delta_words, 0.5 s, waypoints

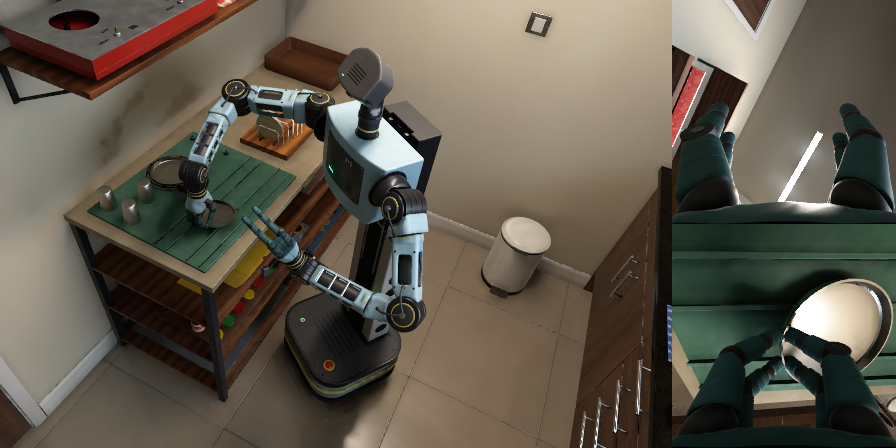R -328 1236 1169, 2 100 5, 47 -5 88, 0, tips 19 -6 130, 19 7 130, -19 7 130, -19 -6 131. L -94 921 867, -52 -85 -9, 56 -25 -79, 112, tips 19 66 131, 19 -66 131, -19 -66 131, -19 66 131. Base. Camera 2128, 7 72 69, 100 -10 0

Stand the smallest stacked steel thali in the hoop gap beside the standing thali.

R up 60 tipnear 30 tipleft 16 open 1t500513493i500478487m500481490r500521488 L right 0i500500500m500500500 B500500500
